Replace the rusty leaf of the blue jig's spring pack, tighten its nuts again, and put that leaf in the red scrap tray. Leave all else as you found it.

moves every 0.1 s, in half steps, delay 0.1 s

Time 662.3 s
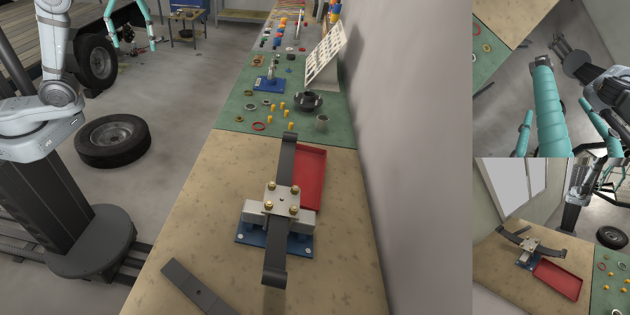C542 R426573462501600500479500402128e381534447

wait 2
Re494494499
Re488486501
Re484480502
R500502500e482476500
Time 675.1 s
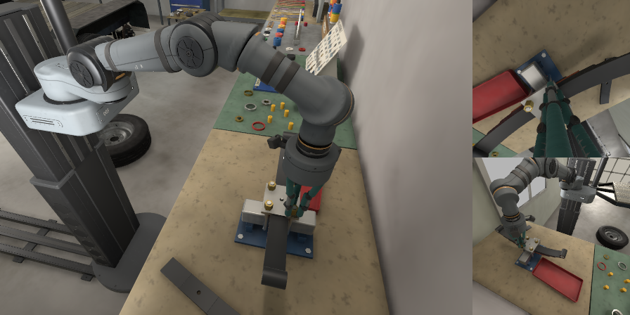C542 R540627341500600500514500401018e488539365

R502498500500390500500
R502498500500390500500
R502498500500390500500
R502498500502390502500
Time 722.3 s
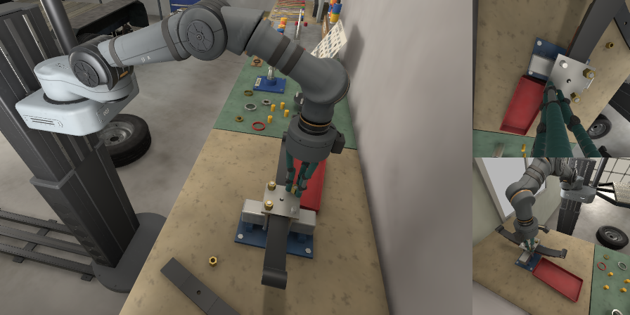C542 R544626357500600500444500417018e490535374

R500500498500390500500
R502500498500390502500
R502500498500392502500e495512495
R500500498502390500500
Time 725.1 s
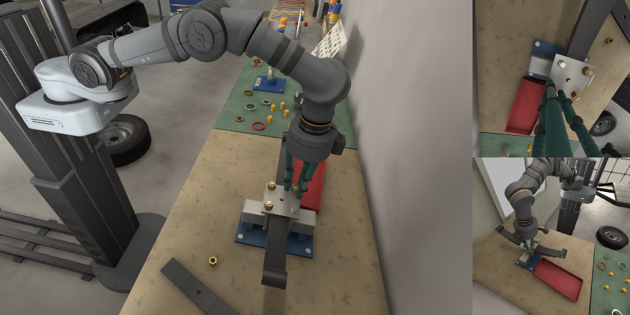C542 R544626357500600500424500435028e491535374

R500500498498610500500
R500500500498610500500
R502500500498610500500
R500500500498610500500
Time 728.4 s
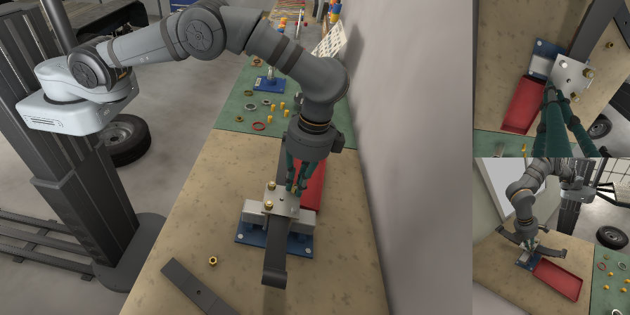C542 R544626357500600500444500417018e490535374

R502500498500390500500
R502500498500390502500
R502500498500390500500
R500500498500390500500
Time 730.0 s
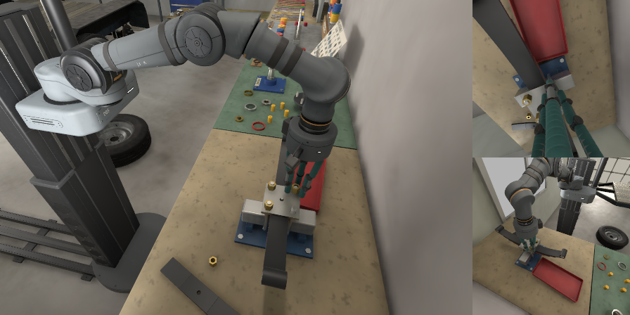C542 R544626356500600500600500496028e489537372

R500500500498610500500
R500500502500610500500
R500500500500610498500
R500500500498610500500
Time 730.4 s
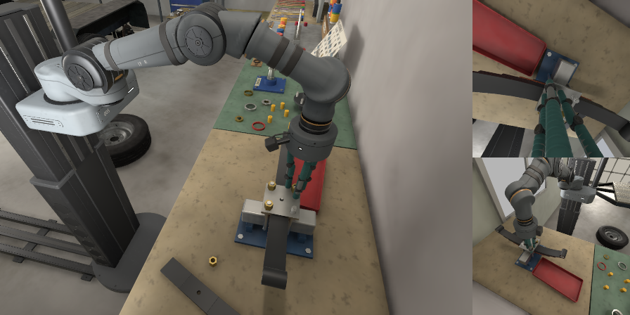C542 R544626357500600500565500424028e490536373

R498500500500610500500
R500500500500610500500
R500500500498610500500
R500500500498610500500e496498501
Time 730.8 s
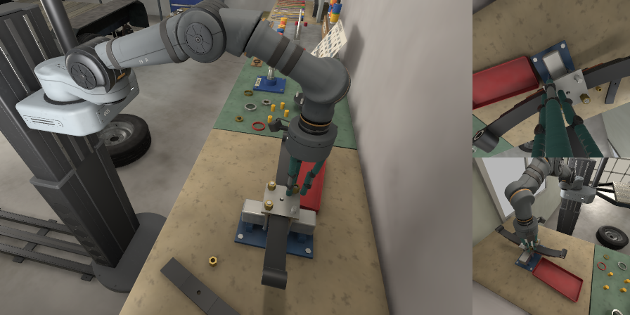C542 R544626357499600500487500401028e490536374

R500500500498608498500
R500498498500608498500
R500498500500610500500
R502500502500610500500
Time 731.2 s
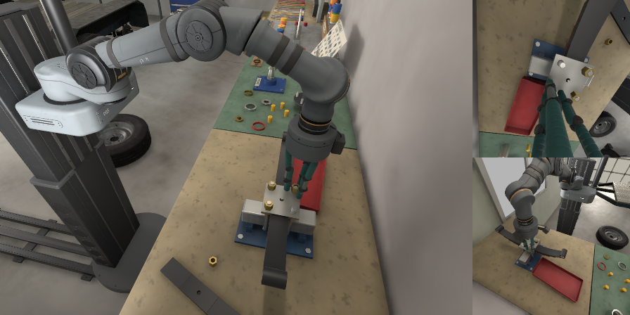C542 R544626356500600500424500435028e490535374

R502502502498610500500
R500500500498610500500
R500500500498610500500
R500500500500610498500
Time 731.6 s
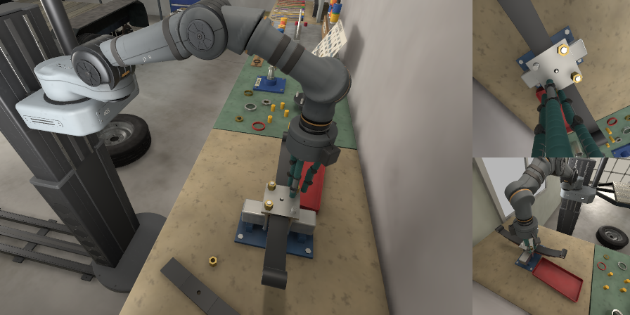C542 R544626357500600500401500513028e491535375

R500500500500610498500
R500500500498610500500
R500500500498610500500
R500500502498608500500
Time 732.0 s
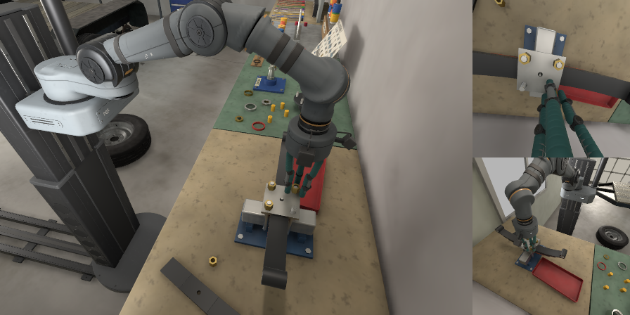C542 R544626357500600500452500588028e491534377

R500500500500594500500
R500500500500576500486
R500500498500548500500
R500500500500522500500
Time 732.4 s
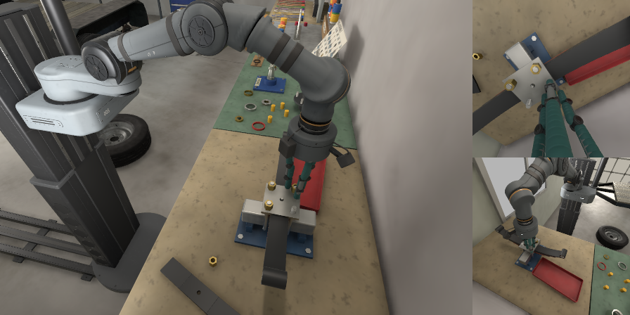C542 R544626356500600500511500599028e492534378

hold
hold
hold
hold
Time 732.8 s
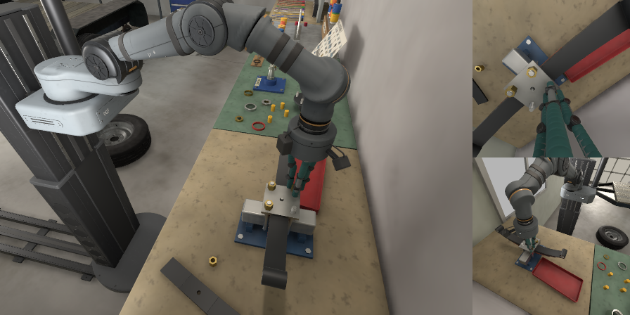C542 R544626357500600500521499598019e492534378

R500500500498472500500
R502500500500442500500
R502500500500416500500
R502500500500400500500
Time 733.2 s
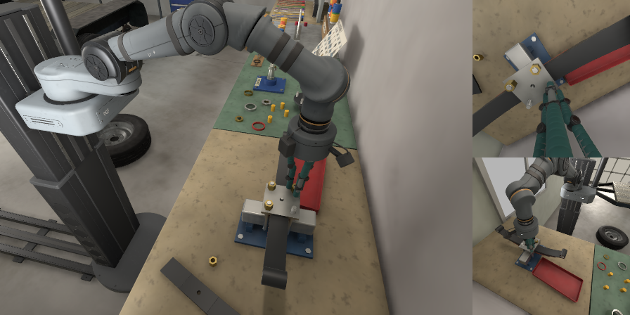C542 R544626357500600500499500600019e492534378

R500500500502392500500
R500500500502390500500
R500500500502390500500
R500500500502390500500
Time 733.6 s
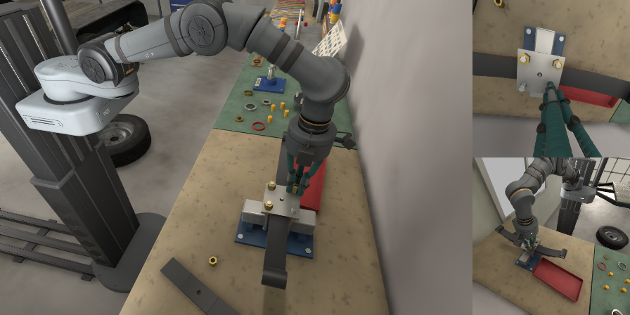C542 R544626357500600500421500561018e491534376

R500500500500390500500
R500500500500390500500
R500500498502392502500
R500500498502390502500
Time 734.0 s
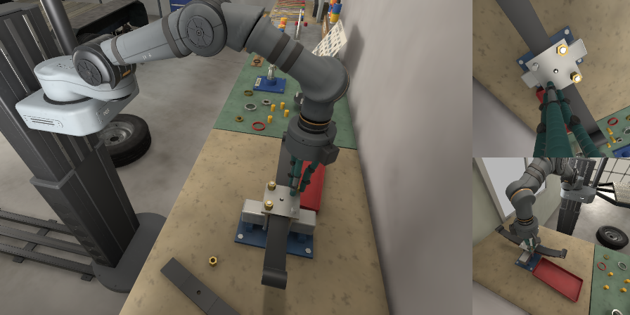C542 R544626357500600500400500493018e491534375

R500500498502390500500
R500500500500390500500
R500500500500390500500
R500500498502390500500
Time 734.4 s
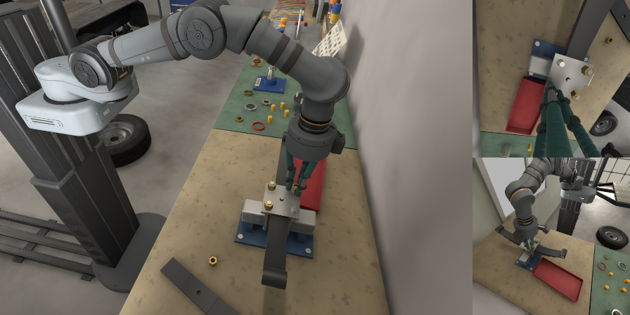C542 R544626357500600500438500421018e490535374

R500500498502390500500
R500500498500390500500
R502500498500390500500
R502500498500390502500e499512496
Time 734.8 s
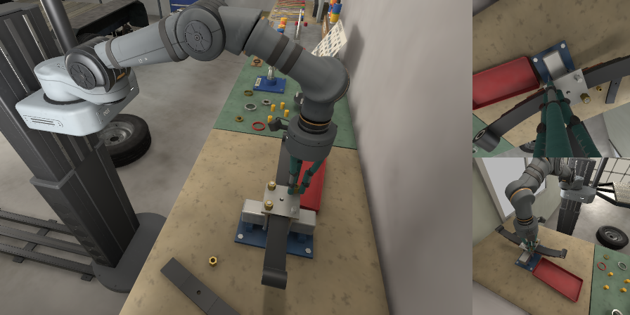C542 R544626357500600500517500401018e490535373

R502500498500390500500
R500500498500390500500
R500500498500390500500
R500500498500394500500
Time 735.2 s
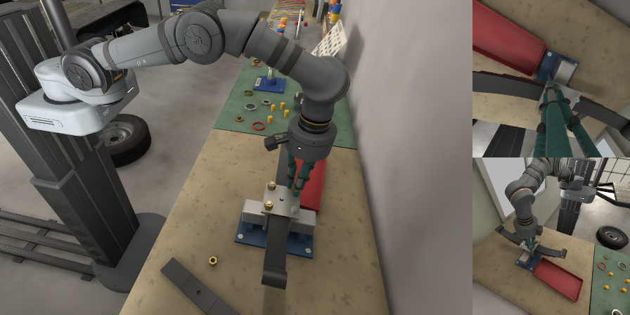C542 R544626357500600500585500447018e489536373

R500500500500410500500
R500498500500430500500
R502496500500460500500
R502494500
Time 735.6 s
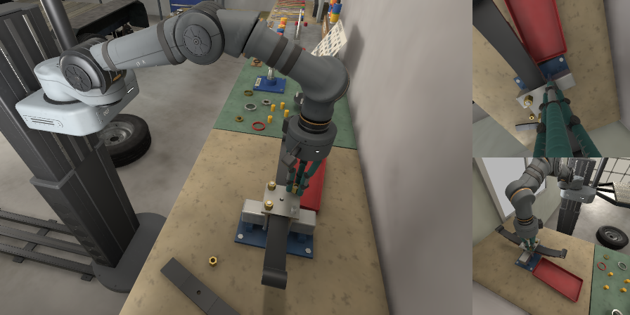C542 R544625357500600500599500512018e489536372

hold
R500498500500500500500
R500500500
hold
R500498500
R500486500
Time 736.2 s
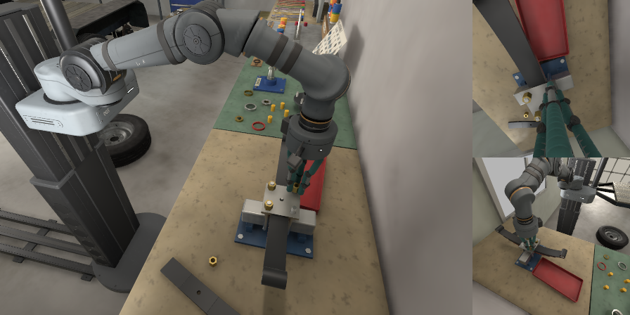C542 R544625357500600500598500518018e489536372

R498472502
R494464510500502500500
R484466520500504500500
R467478542500512500500e470454513
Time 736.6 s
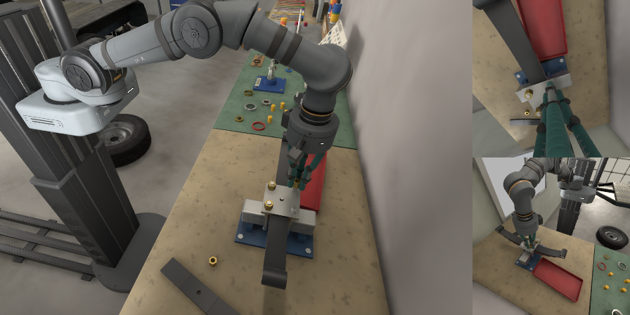C542 R543620357500600500599500517018e488533373

R449494563500522502500
R439508575500528502500
R438520580500532502500
R440536577500536502500
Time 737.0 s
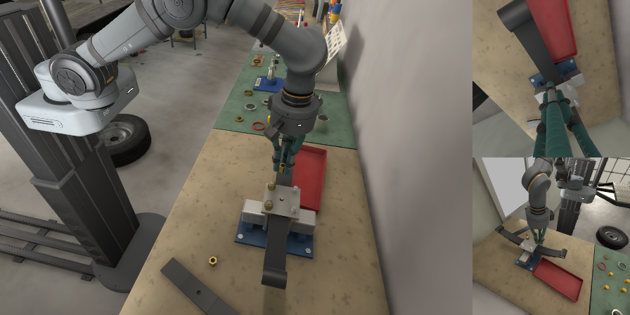C542 R532618372501600499600499500018e478519380

R443548573500536502500
R446556568502536502500
R449560565502536500500
R449562565500534500500
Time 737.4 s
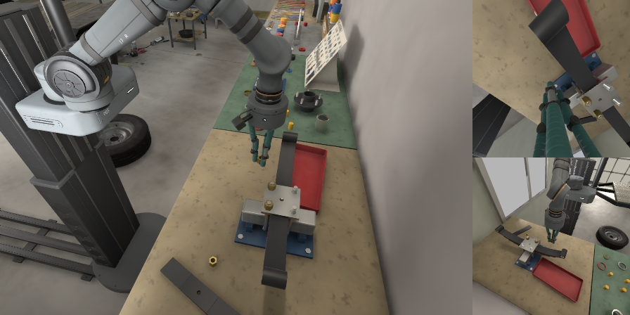C542 R522628386500600499597500476018e475517386

R451562564500534500500
R451564564500536500500
R451562563502536500500
R449562563502534500500
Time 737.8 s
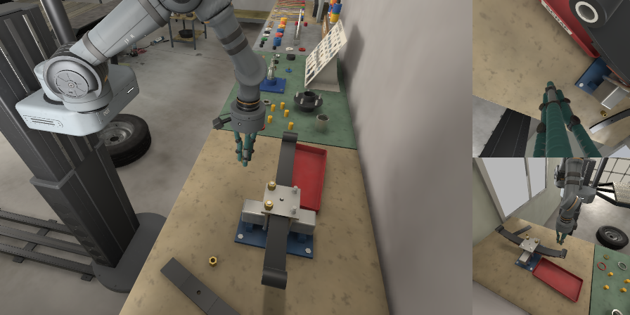C542 R509644403500600499586499448018e476522398

R453560562502532500500
R461554552500526500500
R470546538500518502500
R484536522
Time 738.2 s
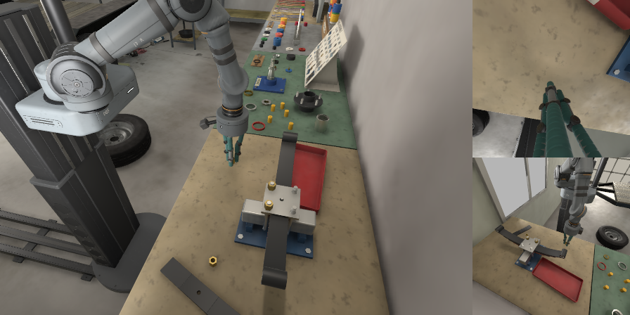C542 R501655414500600499574499432018e477528406

R494526510502502500500
R497512503
hold
hold
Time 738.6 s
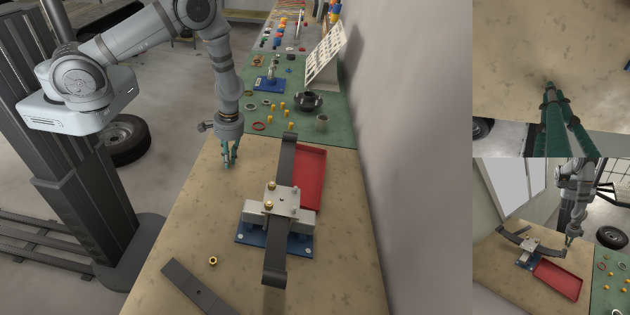C542 R498661417500600500571500430018e478532409

R500500500
hold
R502502500500498500500
R500506500500496500500
R500508500
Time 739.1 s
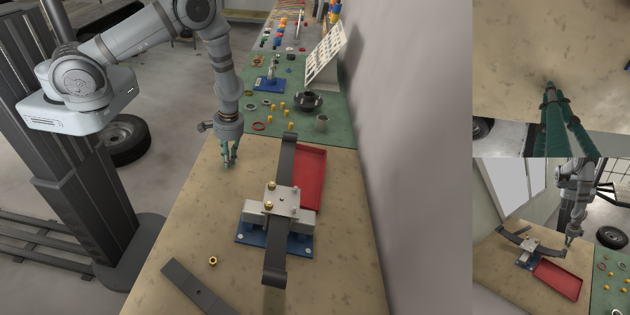C542 R498661417500600500571500430018e478532409

R500510500
R500510500
R500508500
hold
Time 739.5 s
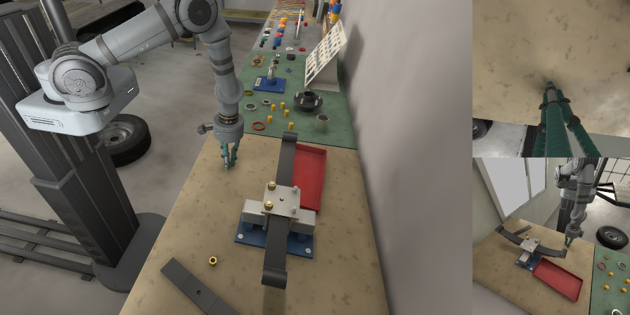C542 R498663417500600500572500431018e479534410

hold
R500500500
hold
hold
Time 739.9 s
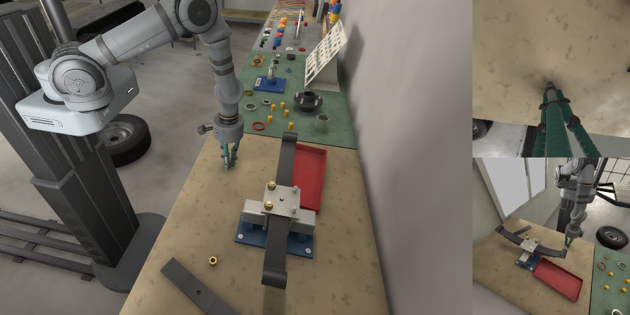C542 R498663417500600500572500431018e479534410

R500500500
R500500500500500500512
hold
hold
hold
